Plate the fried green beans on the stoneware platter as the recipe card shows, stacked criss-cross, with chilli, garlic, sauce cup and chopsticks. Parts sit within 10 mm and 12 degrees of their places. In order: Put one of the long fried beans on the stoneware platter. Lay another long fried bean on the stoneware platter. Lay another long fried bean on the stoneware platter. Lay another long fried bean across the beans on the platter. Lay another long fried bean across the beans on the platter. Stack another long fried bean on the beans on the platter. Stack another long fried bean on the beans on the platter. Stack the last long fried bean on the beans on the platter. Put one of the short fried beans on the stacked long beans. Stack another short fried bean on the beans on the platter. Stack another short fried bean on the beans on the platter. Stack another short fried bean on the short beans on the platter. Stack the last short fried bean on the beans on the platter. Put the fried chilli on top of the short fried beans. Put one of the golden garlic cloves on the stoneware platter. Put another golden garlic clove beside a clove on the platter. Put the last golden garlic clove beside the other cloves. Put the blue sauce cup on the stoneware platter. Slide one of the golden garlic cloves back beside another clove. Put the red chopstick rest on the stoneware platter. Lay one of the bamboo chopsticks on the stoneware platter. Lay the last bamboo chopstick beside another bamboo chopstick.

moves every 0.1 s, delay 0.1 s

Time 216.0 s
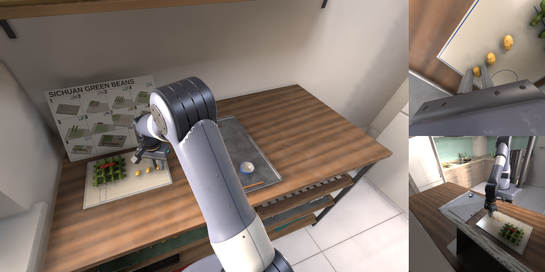C544 R454663375500600500402500521026e491551322

hold
hold
hold
R501487499
R503475499500500500540
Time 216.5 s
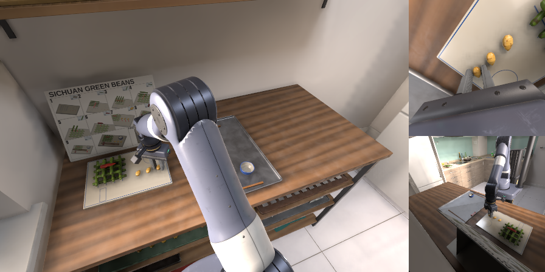C544 R454662375501600500402500521023e491551322

R511468500500500500540
R523469500500501500540
R537475499500501500538
R548483498
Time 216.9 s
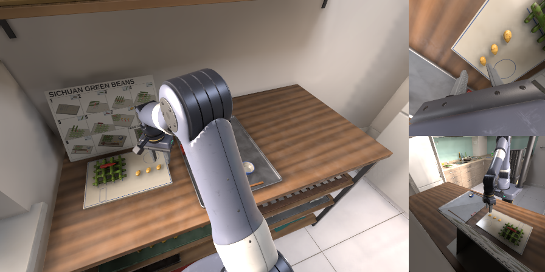C544 R461650375500600501402500522050e497545317

R553491498499501500500
R553496499
R554499499
R553500498500501500500
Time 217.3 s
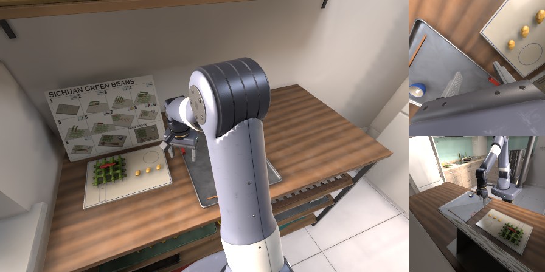C544 R484646374500600500403500522075e509538312

R554499498
R554499498
R554500498
R554500499500501500500
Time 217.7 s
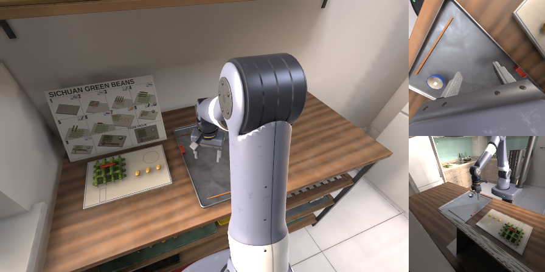C544 R507646373500600500403500523075e519535309

R553500499
R554500499500501499500
R551502499500501499500
R545504499
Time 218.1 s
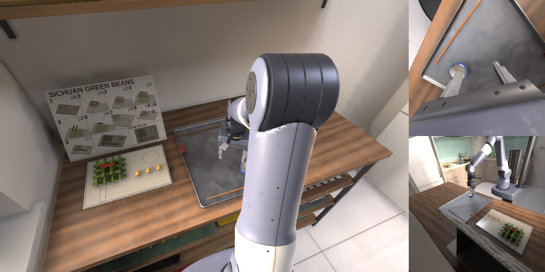C544 R530647373499600500403499525075e527534308

R535507499
R523508499500501499500
R512506499
hold
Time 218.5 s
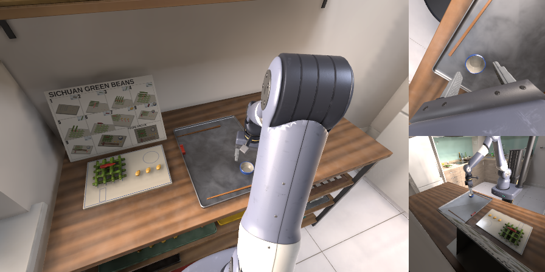C544 R544650372500600500403500526075e533535310

R500499500500500500500
hold
R500502500
R501512499
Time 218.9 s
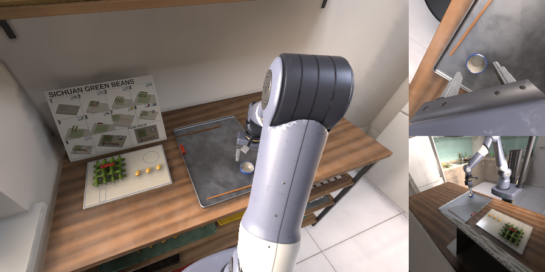C544 R544650372500600500403500526075e534536310

R501522498500501500500
R501524498
R501520498
R500513499
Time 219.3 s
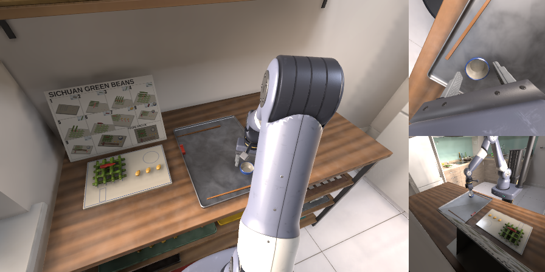C544 R544659372500600500404500527075e535538315

R500508500
hold
hold
R500500499500500500494
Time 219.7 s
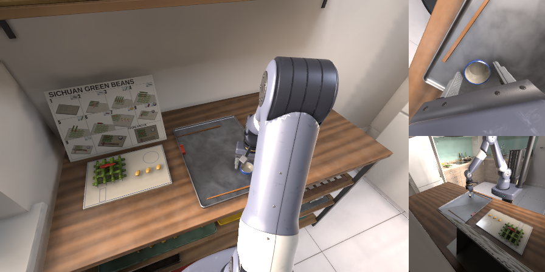C544 R544662372500600500404500527075e535540318

R500500499
R500499500500500500494
R500499500
R500500499501500500494
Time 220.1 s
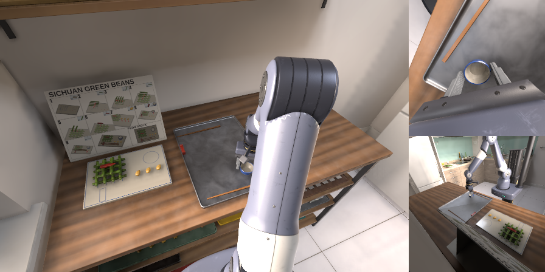C544 R544662372500600500404500527063e535540318

R500500499
R501499500500500500494
hold
R500500499500500500494
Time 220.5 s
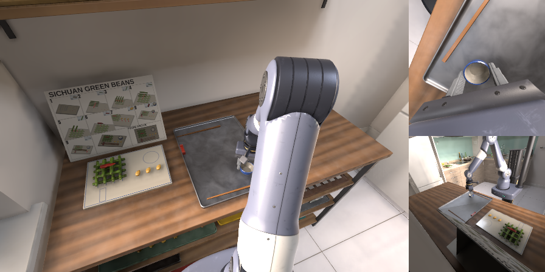C544 R544662372500600500404500527056e535540318

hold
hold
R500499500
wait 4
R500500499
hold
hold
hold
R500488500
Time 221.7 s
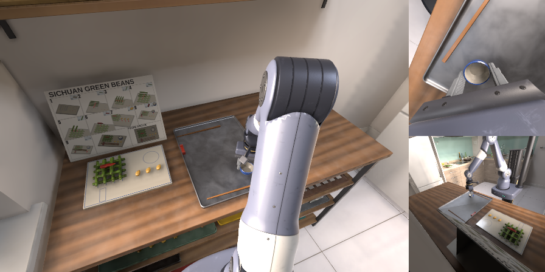C544 R544662372500600500404500527056e535540318

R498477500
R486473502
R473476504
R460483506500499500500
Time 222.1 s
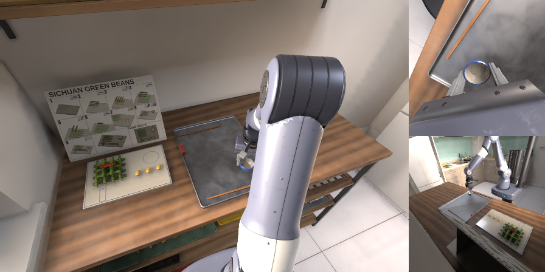C544 R542654372500600500404500527057e533537313

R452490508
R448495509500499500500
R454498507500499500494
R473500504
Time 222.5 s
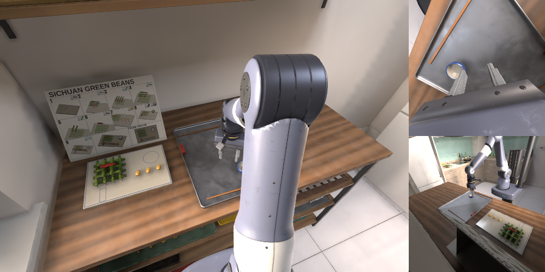C544 R522649376501600500403501525050e525536312

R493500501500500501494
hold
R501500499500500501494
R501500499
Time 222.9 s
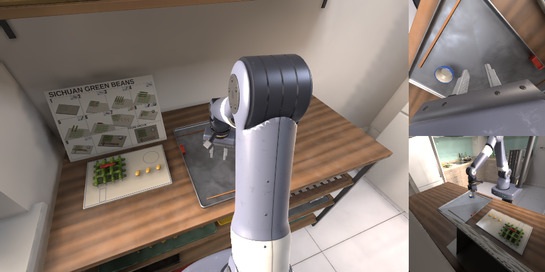C544 R515649377500600500403500525039e522537313

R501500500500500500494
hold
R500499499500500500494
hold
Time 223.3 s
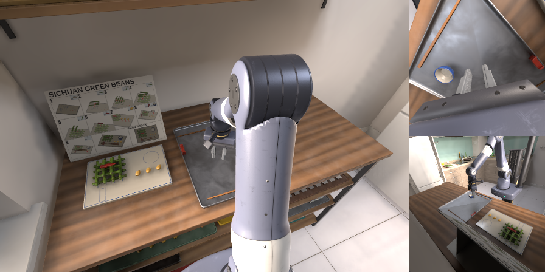C544 R515649377500600500403500525027e522537313

R501500499500500500540
R508497499500500500540
R517493497500500500540
R529493495500501500540
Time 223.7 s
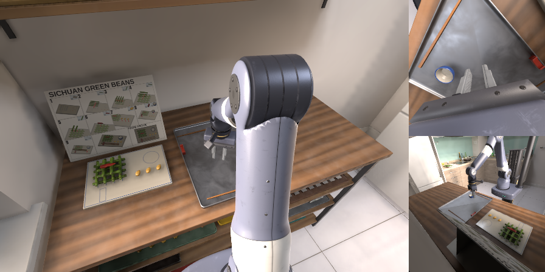C544 R516649377500600500403500525032e523536312

R539496493500501500533
R543499492
R540503493
R531507494500501500500
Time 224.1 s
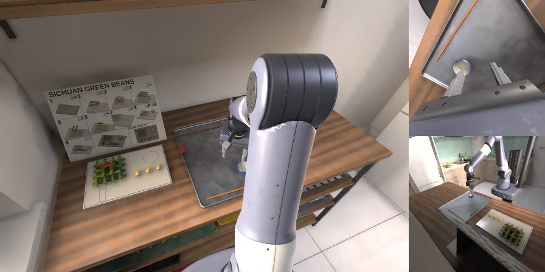C544 R532647374500600500403500526068e529535309

R522509495
R512506498
R504502499
hold
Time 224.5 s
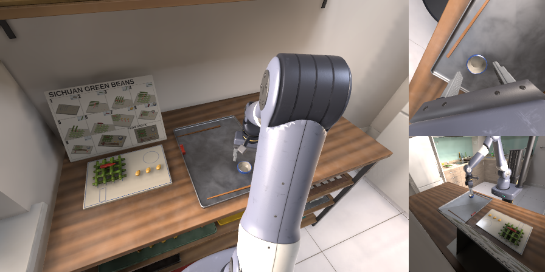C544 R542650372499600500404499527074e533535310

hold
R500512500
R500523500
R500525500
